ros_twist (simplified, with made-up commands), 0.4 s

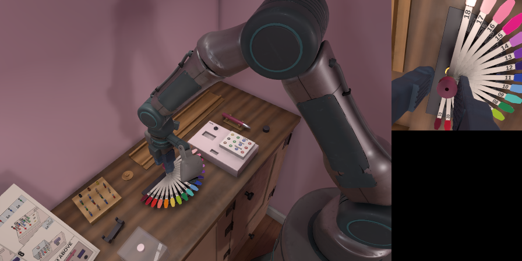R 537 131 76, 1 1 -100, -100 2 -1, 31. Camera 112 413 768, 49 -48 -73, -74 -67 -6

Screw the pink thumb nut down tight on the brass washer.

twist: {linear: {x: 0.001, y: -0.001, z: 0.000}, angular: {x: 0.00, y: 0.00, z: 0.01}}
gripper: {position: 0.003}
